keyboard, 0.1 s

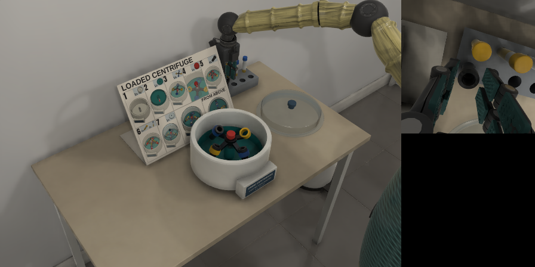R 114 1039 1437, 0 100 0, 81 0 59, 36. Base. Camera 1146, 1 69 72, 100 -1 0

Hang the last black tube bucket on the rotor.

> f1
